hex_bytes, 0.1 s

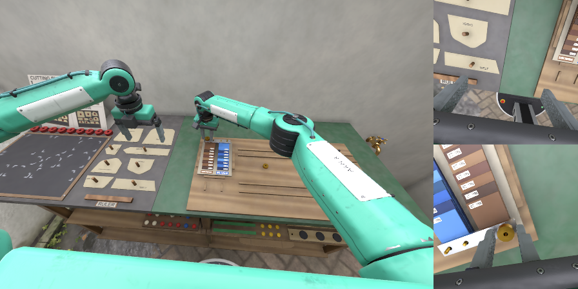R -48 555 581, 0 100 0, -96 0 26, 32. L -249 376 392, 0 100 0, 100 0 -7, 110. Base. Camera 1449, 0 72 69, 100 0 0

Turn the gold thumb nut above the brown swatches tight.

8008008007FF802559B4D800800800800800800000800800800
